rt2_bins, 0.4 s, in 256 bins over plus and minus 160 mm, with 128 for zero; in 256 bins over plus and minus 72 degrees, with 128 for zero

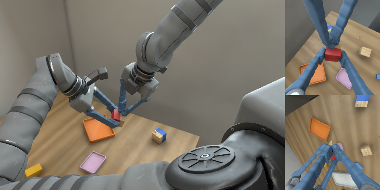R 483 121 192, 32 19 -93, -86 -35 -37, 1. L 497 154 166, -15 -60 -78, -84 50 -22, 38. Camera -35 401 672, 68 -45 -58, -54 -84 3

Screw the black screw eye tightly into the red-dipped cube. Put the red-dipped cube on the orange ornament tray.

0 128 128 128 129 128 126 255 128 128 128 128 128 128 254
